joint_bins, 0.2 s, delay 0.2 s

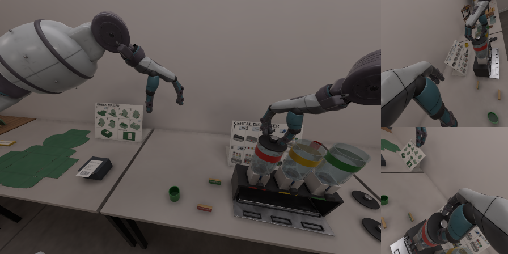R joints 137 54 -104 120 -91 54 -152, 641 -99 410, 2 0 -100, 74 67 1, 41, tips 21 27 154, 30 88 154, 6 89 155. L joints 119 76 -70 122 95 -76 16, 581 305 484, 0 1 -100, -84 54 0, 110, tips 21 7 153, 30 -123 155, 6 -123 155. Torso joints 483. Base. Camera 195 35 686, 76 33 -56, 39 -92 0

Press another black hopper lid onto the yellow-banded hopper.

128 128 128 128 128 128 128 88 128 128 128 128 128 128 128 128 128 128 128 128 128 128 128 128 235 128 128 128 128 128 128 128 128 128 128 128 128 128
